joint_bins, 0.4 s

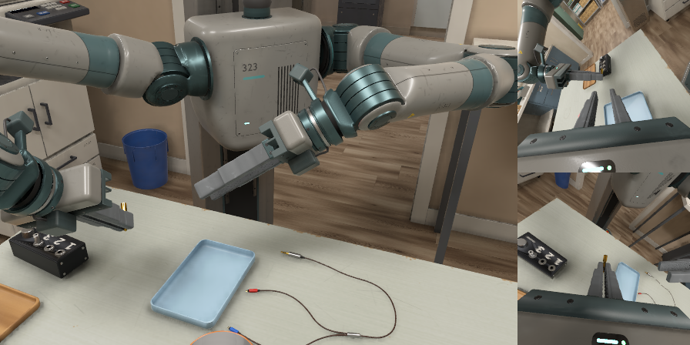R joints -30 115 19 98 -28 93 -143, 410 -416 104, -43 56 -71, 51 80 32, 5. L joints 96 4 -85 88 131 -48 97, 474 -292 161, -36 -77 -53, -56 63 -54, 29. Torso joints 502. Camera 1017 -490 510, -78 40 -49, 46 89 0

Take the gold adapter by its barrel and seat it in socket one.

102 135 130 98 167 139 138 0 105 115 124 135 125 180 133 59 128
